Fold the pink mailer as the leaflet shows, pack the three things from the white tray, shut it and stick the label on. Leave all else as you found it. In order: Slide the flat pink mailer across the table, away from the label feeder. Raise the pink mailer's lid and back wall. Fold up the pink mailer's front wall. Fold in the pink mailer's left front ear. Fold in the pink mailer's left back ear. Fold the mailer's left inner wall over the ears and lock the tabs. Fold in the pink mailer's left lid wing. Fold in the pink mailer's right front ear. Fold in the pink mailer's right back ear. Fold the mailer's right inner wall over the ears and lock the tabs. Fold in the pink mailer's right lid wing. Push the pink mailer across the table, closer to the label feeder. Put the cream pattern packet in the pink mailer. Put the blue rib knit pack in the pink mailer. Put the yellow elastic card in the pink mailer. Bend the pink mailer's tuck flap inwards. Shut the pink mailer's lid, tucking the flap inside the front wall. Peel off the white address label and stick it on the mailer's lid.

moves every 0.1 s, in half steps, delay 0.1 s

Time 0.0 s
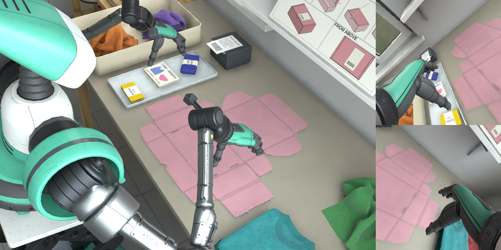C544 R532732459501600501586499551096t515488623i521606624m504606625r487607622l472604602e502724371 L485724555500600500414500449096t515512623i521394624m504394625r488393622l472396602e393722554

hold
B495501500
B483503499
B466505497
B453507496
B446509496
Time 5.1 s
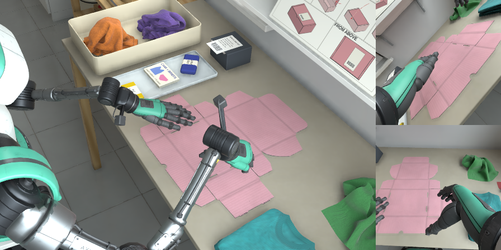C544 R526732458463581545593530522087t515489623i521592626m504591625r487590621l472596607e473728373 L482760503520598503403520486028t555396574i526359600m504347602r483355597l460377585e371740526

R544504519523522525500t500508501i500496500m500496500r500497500l500492503 L522564463501510493500
R545504521521520526500t500510500i500497500m500498500l500495502 L517562474500506496500l500499499
R545506521521520526500t500512500l500497500 L510560484501504497500
R542506520520520524500t500503500i500499500 L506556493
R540506519519520522500t500510501i500493500m500496500 L501556497l499498498
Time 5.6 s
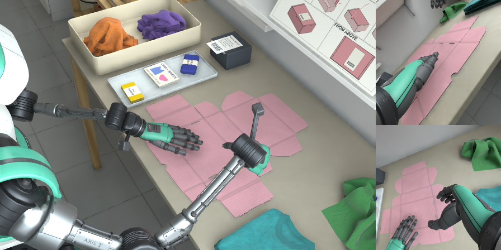C544 R538733464456560567586549513064t515505624i521584626m504585625r487585621l473587610e474728382 L487776495523597502403524494028t555396574i526359600m504347602r483355597l460377585e371744519

R537506518518518520500t500503500i500500499m500499500 L500548500499500498500
R534508517516516519500t500508500i500497500m500498500 L498534501i501498497
R531508514514514516500t500500499i500504500m500502500 L496528500i501499499m501502502
R527510511511512515500 L490522498r500501502
R523510511510510511500 L475518490i502500500m501503504
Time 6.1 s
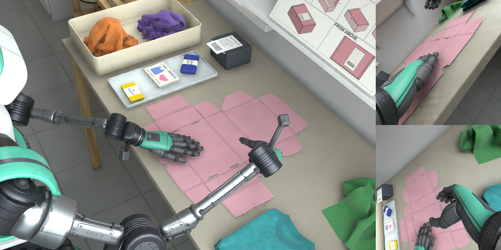C544 R546734469457542580578561510057t515511624i521583625m504583625r487585621l473587609e475725389 L487784495528596502404528494032t555396574i526354594m503343597r482353594l460377585e369746517

R519510509508508507500 L450514477i502501501m502503504e468500506
R513510505505506506500 L421512464i502502501m502504506r500505506
R506508504 L402510455i502502502m502506507r500506507
R504522503501502502500 L396510454i502503503m501507508
R503560501 L404512456500502509500i502504503m501507509r500506507l500499498
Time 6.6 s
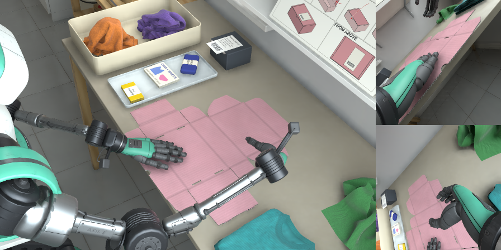C544 R550736471459535584575566509060t515509624i521584625m504584625r487585621l473587609e476724392 L474784488528596502404528494033t555396574i527354593m504342596r482352594l460376585e358747517

R502578499 L424512465i502503502m501507509
R500552500 L452514478i502502501m501507509r501506507
L473514490i501502500m501510511r501506507l500499498
Li501501499m501510511r501507507l500499499
R500500500 Li501500498m501511511r501507507
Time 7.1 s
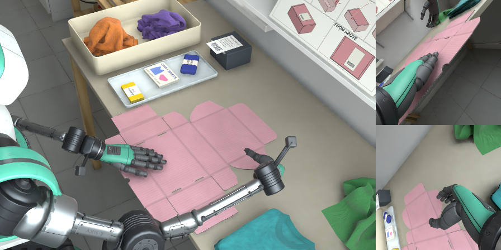C544 R550748471459534584574566509060t515509624i521584625m504584625r487585621l473587609e474727392 L459784481528596502404528495032t555396574i528355595m504344599r482354596l460378586e345746515

Li501501498m501511512r501507507
Li500502502r501507508l500498497
R500510504 L493506499i499502503m501512512
R501540511500498500500 L493484499m501512513
R500556513501496502500 L490464502498502510500i499500502m501512512r501507508l499499498
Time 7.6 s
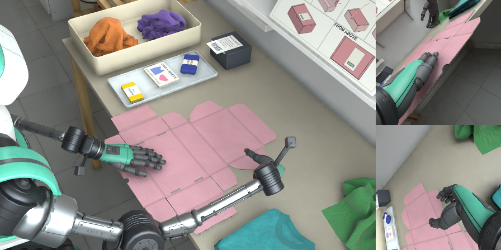C544 R550749472459535584575566509060t515509624i521584625m504584625r487585621l473587609e474727392 L458783481528596503404528495030t555396574i528357595m504346601r482355598l460377585e344746515

R500536509 L481448507499508512500i499500501m501510510l499499498
R500508504 L462448509501514511500m501507506r500497497
R498498501 L434470505501520506500m500494495r499495494e458444557
L410498500500522500500m499491492r499495494e427424556
L401514500499524494500m499492492
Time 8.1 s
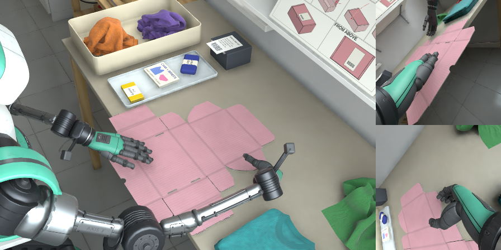C544 R550756474457534584574567511060t515509624i521584625m504584625r487585621l473587609e474727395 L448774482522598500403522506026t555396574i527357596m506354610r483357600l460378587e341739524

L410522500498522492500m499496495
L431530499497518495500r500499499
L455536499498512496500
L479538499499506498500m500499499
L494540501
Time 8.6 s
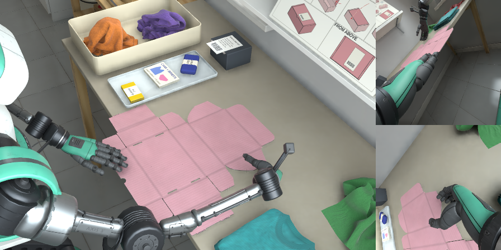C544 R550756473457534584574567511060t515509624i521584625m504584625r487585621l473587609e474727395 L430781482527596495406527520029t555396574i527357596m504347603r482355597l460378587e324720532

L500540500
L501538502
hold
Lm500502502r500502502
L502500499
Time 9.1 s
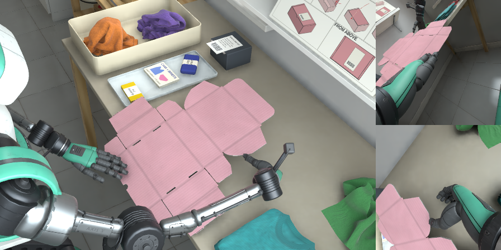C544 R550756473457534584574567511060t515509624i521584625m504584625r487585621l473587609e474727395 L430788482527596495406528521030t555396574i527357596m505346601r482354596l460378587e323723529

hold
R496502506 L500502500r501502502
R488504521500502500500 Lr501502503
R479506534500504500500
R477504540
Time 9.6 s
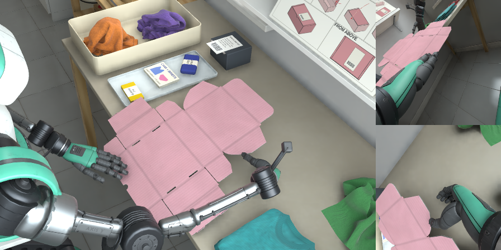C544 R549756475458534584574567510060t515509624i521584625m504584625r487585621l473587609e473727395 L430788482528596495406528521029t555396574i527357596m505347602r483355597l460378587e323723529

R479500534t500501500i500496500m500496500r500495500l500495500 L501488502l500498497
R485488520501498497500i500495500m500495500 L501454502
R491484509503496496500i500495500m500495500r500495500l500495500 L503430501r499502502
Rt500501500i500499500m500499500r500495500l500496500 L505438497501498502500r499500500
R497496499t500509500i500497500m500499500 L522460496500492500500m500499500r499499499
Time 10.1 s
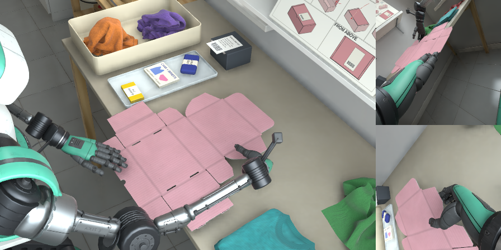C544 R544755482458534584575565511055t515510624i521580625m504580625r488580621l473581609e471730397 L431779482527596495406528520029t555396574i527357596m505347602r483357600l460378587e324720532

Rt501521498i500491499m500497499r500497500 L556476492499478498500r500498498
Rt502533493i500484497m500492498r500497500l500498500 L583486490499470498500
Rt502529492i500485497m500492498 L594494489499466498500m500500499e568614424
Rt499489502i500505501m500500501r500501500l500501500 L591504492501470497500m500501500
Ri500512502 L583522499501474497500
